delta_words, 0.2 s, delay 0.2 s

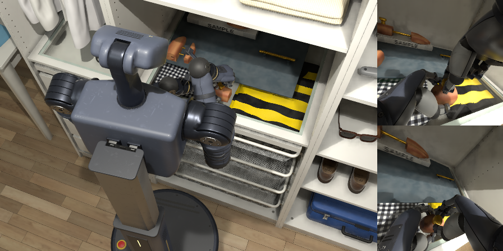R 69 1395 990, 0 100 0, 85 0 53, 20, tips 15 29 124, 24 63 125, 6 63 125, -10 43 56, -22 42 51. L 69 1446 990, 77 56 -30, -37 1 -93, 46, tips 17 -16 124, 25 -76 125, 7 -78 126, -10 -43 56, -22 -42 51. Base. Camera 2424, -3 86 50, 100 4 0

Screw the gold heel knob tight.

R down 1 ccw 3 tipright 1 open 1t499499500i501502500m500501500r500500500l500500500 L down 5 tipaway 0 close 15t502462488i497521495m499520494r500501500l501500500 B500500500
